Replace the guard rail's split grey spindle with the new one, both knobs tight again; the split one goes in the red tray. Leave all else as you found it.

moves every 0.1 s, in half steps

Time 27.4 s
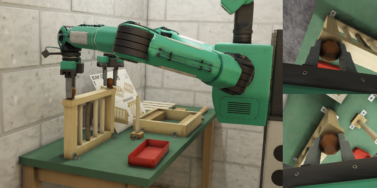C509 R466561679499600500587500549033e527508750 L436562602500600500497500600034e495508529

R504500501500376500500 L504498501501376498500
R504500501501376498500 L504498501501376498500e501486506
R504500501501376498500 L504498501500376500500
R504500501500376497500 L504498501500376500500
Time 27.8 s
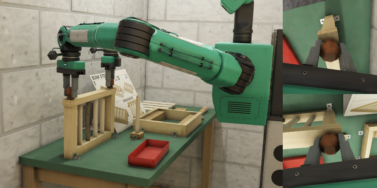C509 R466561679499600500516500599033e526511751 L436562601500600500420500560034e495505530

R504500501501380498500 L504498501500380500500e501486508
R504500501500396500500 L503498502500396500500
R504500501500418500500e497508498 L503498502500418500500
R504500501500452500500 L503498502500454500500
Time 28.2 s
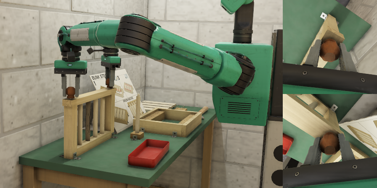C509 R466561679500600500450500586033e526514751 L437562601500600500400500495034e496502530

L503498502500484500500
hold
hold
R504500501500500500523 L503498502500500500522
hold
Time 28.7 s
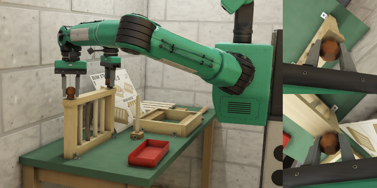C509 R466561679500600500447500585033e526514751 L437562601500600500400500493037e496502530

hold
R503498502500502500500
R502498501500506500500 L502496501500504500500
R502498501500530500500 L502496501500530500500
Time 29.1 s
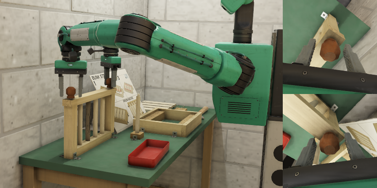C509 R466561679500600500448500585056e526514751 L437562602500600500400500493056e496502530

R503498500500560500500 L504498501500560500500
R503498500500592500500 L503498500500592503500e494512501
R503498500500614500500 L503498500500612503500
R503498502500624500500e502482497 L503498500500622500500e493514502
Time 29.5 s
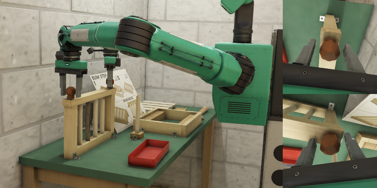C509 R466561679500600500507500600056e526512750 L437561602499600500414499552056e496504529

R503498502500624500500 L503498502498624499500
R503498502502624501500 L502496501499624502500e494512505
R502498501502624501500 L502498501499626502500
R502498501500624500500 L503498500500624500500e495512504
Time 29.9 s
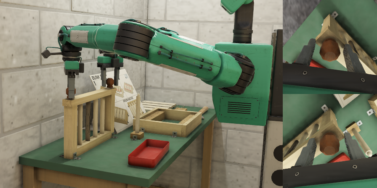C509 R466561679500600501582499558056e527508750 L437561602500600500487500599056e495507529

R502496501499626502500 L503498502500624500500
R503498502499624502500e504478495 L503498502500624500500
R504498501500624500500 L504498501499626502500
R503498500500624500500 L503498500499624502500e495510504
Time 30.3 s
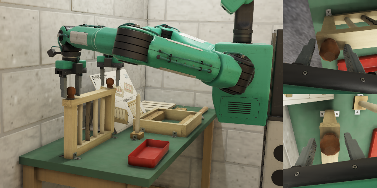C509 R466561679500600500596500472056e528504749 L437561602500600500570500572056e494510529

R503500500502626501500 L502498501500626500500
R502498501502622501500 L502498501500624500500e495508506
R503498502500624500500 L502498501499624502500
R503496502500624500500e504476491 L504496501499622502500
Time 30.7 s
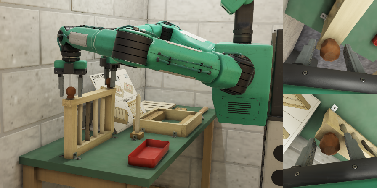C509 R466561679500600500537500407056e529500748 L436562602500600500599500489056e494512529

R503496500500624500500 L504498501499624502500
R503498500502622501500 L502498501500624500500e495512504
R502500501502624501500 L502500501500624500500
R503498502500624500500 L503498502500624500500e496508505
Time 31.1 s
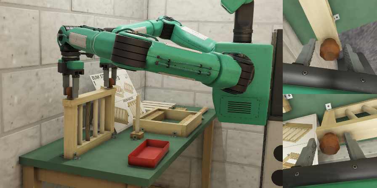C509 R466561679500600500451500413056e530493746 L437561602500600500554500416056e493514529

R503498502500626500500e506470482 L504498501499626502500
R504498501500624500500 L502496501500624503500
R503496500502622501500 L502498501502620501500
R503498500500604500500 L502498501500604500500e496508505
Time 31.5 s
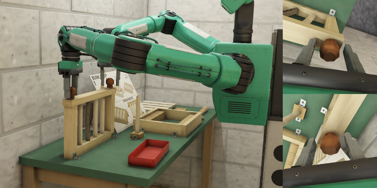C509 R466561679500600500401500484056e532486743 L437561602500600500468500405056e493516528

R502498501500582500460 L502498501500582500460
R502498504500546500460 L503496502499546502460
R503498502500516500460 L504498501500518500460
R503498502500502500490 L504498501500502500490
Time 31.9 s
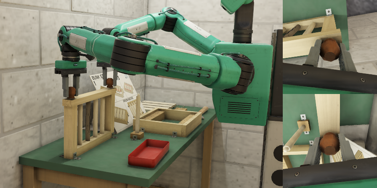C509 R466561679500600500403500523034e533484741 L437562602500600500434500425033e493517528

R503498502500494500490 L504498501500494500490
R503498502500470500490 L504498501500470500490
R503496502500440500500 L504498501500442500500e498492506
R503496502500408500500 L504496501500412500500
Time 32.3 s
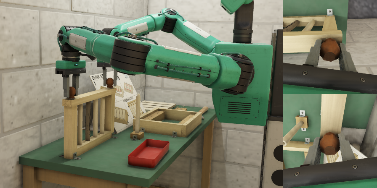C509 R466561679500600500400500502034e532486742 L437561602500600500451500413033e493516528

R503496502499388502500 L504496501500394500500
R503496502500378500500e489532515 L504496501500384500500e498494506
R503496502500376500500 L504496501500382500500
R503496502500374500500 L504496501501380498500e498492506
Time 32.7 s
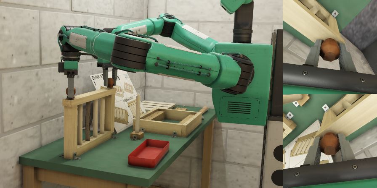C509 R466561679500600500433500426034e531492745 L436561602500600500528500404033e493515528

R503494502500376500500 L504494501501382498500
R503494502498376499500 L504494501500382500500e498492506
R502494501498376499500 L504494501500384500500
R502494501500374500500e490526503 L504494501500382500500e500486507
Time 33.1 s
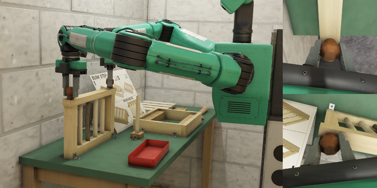C509 R466561679500600500517500401034e529498748 L437561602500600500591500459033e494513528

R502494501499376502500 L504494501500382500500
R502494501498378499500 L504492501501384498500
R503492500500376500500 L504492501501382498500e498488509
R503492500497376500500e493520502 L504492501500382500500e500484510
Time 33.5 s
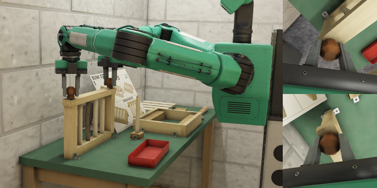C509 R466561679500600501587500451034e528503749 L437561602500600500591500541033e494511528

R503492500497376500500e494518501 L504492501500382500500e498486509
R504492501498374499500 L503492502500382500500e498488509
R504492501498374499500 L503490502500382500500e498488509
R504490501498376499500 L504490501500384500500e500488507
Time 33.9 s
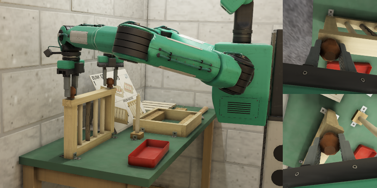C509 R466561679500600500592500539034e527507750 L437561602500600500529500596033e495508529

R504490501498376499500 L504490501500384500500e500488507
R504490501500374500500 L504490501500382500500e498488509
R504490501500376500500 L504490501500382500500e498488509
R504490501500376500500 L504488501502382501500e498488509
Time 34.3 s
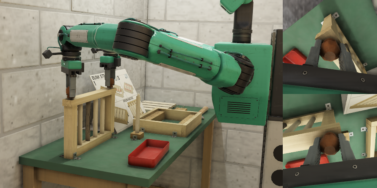C509 R466561679500600500527500596034e527511751 L437561602500600500448500585033e495505529

R504490501500378500500 L504490501500386500500e500486510
R504500501500396500500 L502498501500404500500e497492510
R502502501501420498500 L502502501501424498500
R502500501501454498500 L502500501500456500500
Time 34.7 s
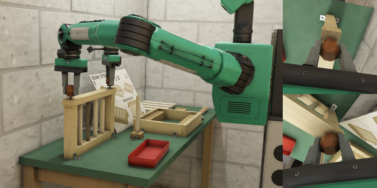C509 R466559679500600500454500589034e526513751 L436560602500600500405500531033e496503530

L504498501500484500500
R504498501
hold
R503496502 L503496500
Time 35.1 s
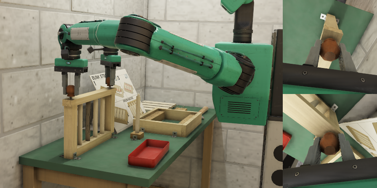C509 R466559679500600500448500585034e526513750 L437560602500600500403500524033e496503530

R503482502 L503486500
R506468499 L504472501
R524458491500496500500 L513458499e504482505
R547462480500494500500 L525456493e511480495
